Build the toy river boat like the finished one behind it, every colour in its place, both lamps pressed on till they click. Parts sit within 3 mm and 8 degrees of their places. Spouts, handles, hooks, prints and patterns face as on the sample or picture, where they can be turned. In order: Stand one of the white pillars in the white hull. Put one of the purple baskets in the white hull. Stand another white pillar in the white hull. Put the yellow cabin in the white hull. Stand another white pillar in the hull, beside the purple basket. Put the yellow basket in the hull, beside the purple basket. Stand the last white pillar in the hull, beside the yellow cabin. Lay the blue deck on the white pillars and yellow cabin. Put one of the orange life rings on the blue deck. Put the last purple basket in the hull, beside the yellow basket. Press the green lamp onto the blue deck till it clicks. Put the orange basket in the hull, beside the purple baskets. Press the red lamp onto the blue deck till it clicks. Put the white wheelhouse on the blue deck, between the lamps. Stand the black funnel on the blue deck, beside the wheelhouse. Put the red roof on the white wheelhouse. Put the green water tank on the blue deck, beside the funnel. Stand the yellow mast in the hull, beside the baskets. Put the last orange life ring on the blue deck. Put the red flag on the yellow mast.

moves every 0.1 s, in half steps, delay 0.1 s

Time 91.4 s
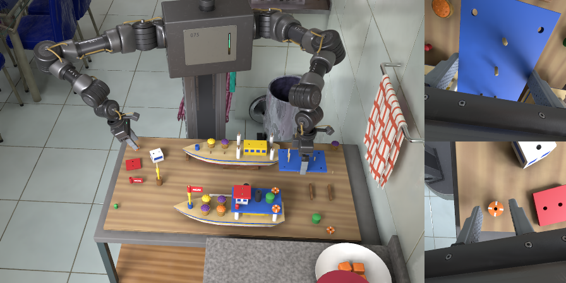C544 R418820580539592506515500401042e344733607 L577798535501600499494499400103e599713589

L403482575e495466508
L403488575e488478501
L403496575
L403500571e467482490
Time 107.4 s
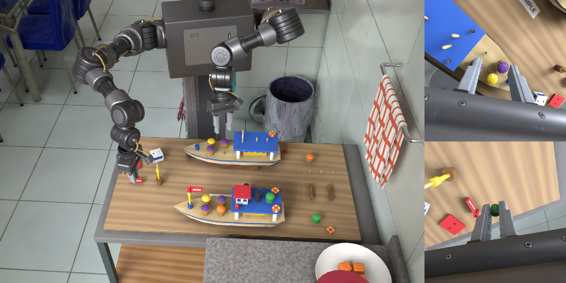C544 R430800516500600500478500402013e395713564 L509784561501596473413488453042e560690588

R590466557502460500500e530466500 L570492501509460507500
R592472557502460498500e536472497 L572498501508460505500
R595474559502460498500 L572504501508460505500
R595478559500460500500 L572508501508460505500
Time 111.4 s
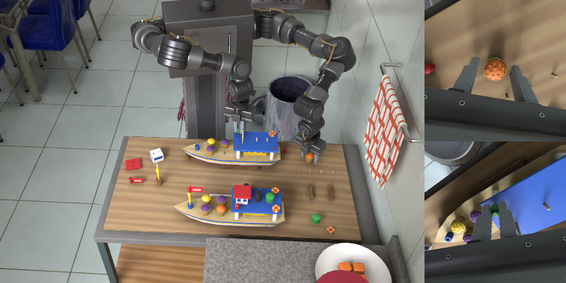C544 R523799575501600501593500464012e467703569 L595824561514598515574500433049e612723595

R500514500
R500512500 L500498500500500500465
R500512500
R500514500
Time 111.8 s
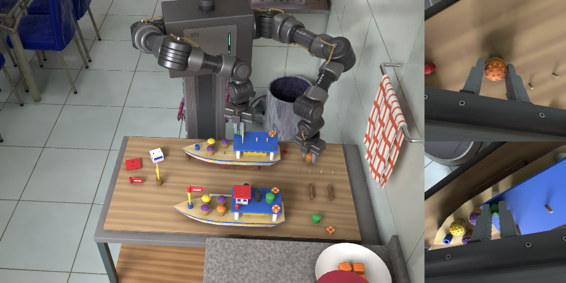C544 R523801575501600501593499464012e467705568 L594823562514598515574500433032e612724595

hold
R500512500
R500506500
R500504500
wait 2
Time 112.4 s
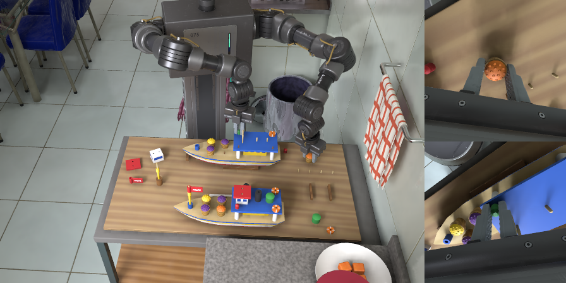C544 R523801575501600501593500464012e467705568 L594824561514598515574500433032e612724595

R500500500
R500496500
hold
hold
hold
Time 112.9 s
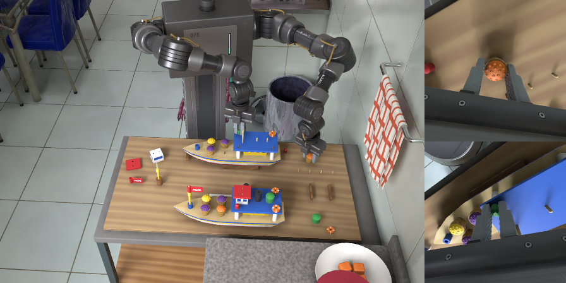C544 R524800575501600501593500464012e467704569 L595824561514598515574500433032e612724595

R498500500
R498504500500500500510
hold
hold
hold
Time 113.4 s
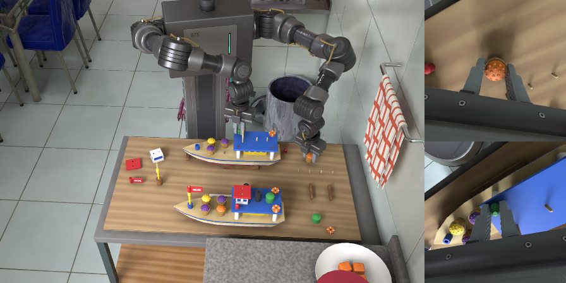C544 R523801575501600501593500464022e467705568 L595824562514598515574500433032e612724595

R500496500 L498498500
R498478500500502500500 L498482500500506500500
R490460499500506500500 L496462500500512500500
R460456495500514500500 L486442501500522500500
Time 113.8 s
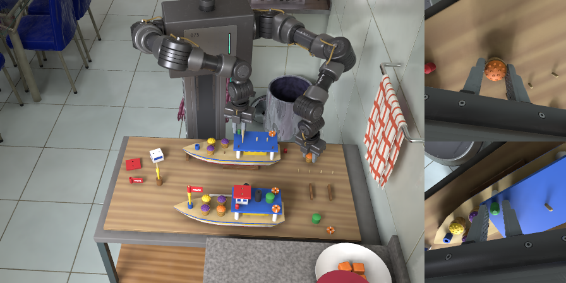C544 R523798574501600501593500463022e465702569 L594822561514598515572500431032e612721595

R425466494500520500500 L474430500500532500500
R399482489500524500500e408478477 L460424499500538500500e478438504
R389496486500526500532 L450426498500538500500e466430499
R387506486500528502500 L442432500500538500500e460436495
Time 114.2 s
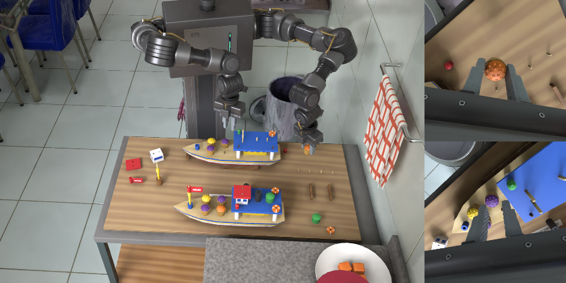C544 R508793573501600501587499451022e448698565 L589808561517598511555500417032e609709596

R389512488500528502500 L438438501500538500500e458444495
R389516488500528502500 L434442499500540500500e450438496
R391520488500526500500 L430446499502540500500e444438496
R389522488500528500500 L424448500502540500500e444446496
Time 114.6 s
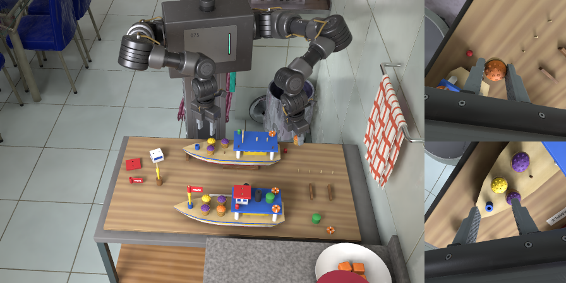C544 R486795570501600500576500435054e427700562 L576796561520598506531499405032e599697595

R389528488500528502500 L422454500500538500500e448458496
R391530488500528502500 L422458498500538502500
R393534488500526502500 L420462498500538502500
R397538488500526502500 L418468500500540502500
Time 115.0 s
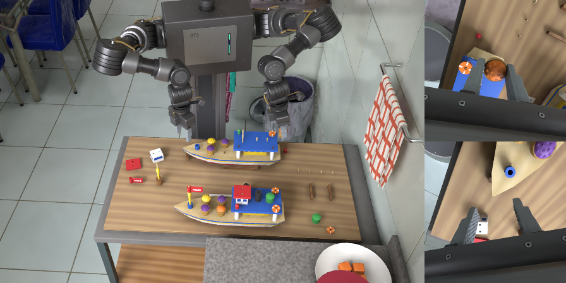C544 R466800568501600500564500423054e412703562 L562787561520598501508500400032e591691595

R401542487500526500500 L414472498500540500500
R415544490500524500500e421534520 L414478498500538500500
R431544493500520500500 L412484499500538500500
R458540495500516502500 L412490501500540502500e431484493
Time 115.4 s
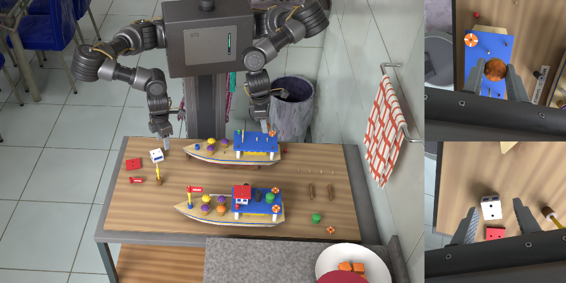C544 R447808566501600501549500413054e392711566 L545781561520598496480500402032e579687593

R478532498500510502500 L414498500500538502500
R492520499 L414512500500540502500
R498508498498502500500 L416526500500540500500
L420540498500540500500
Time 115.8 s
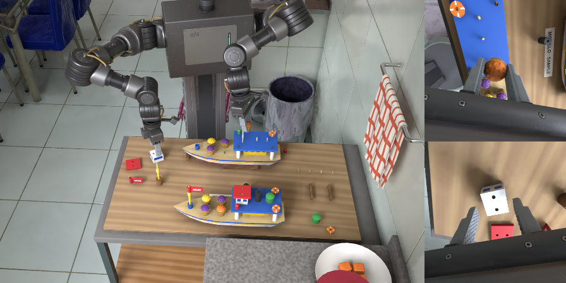C544 R440815565500600501542501409054e387716566 L526782561517598491451500413032e562686590

R500498500 L428552499500538500500
L446566500500538502500
L458576499500538502500
L474576498498536502500
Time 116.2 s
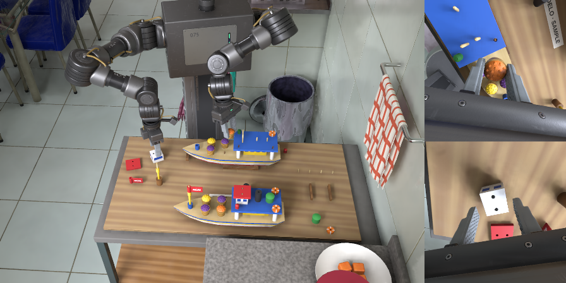C544 R440815565500600500541500409054e387716566 L513791561515598487432501426032e554692587

L484566499498530500500
L492552501500524500500
L496538500500518500500
L500522500
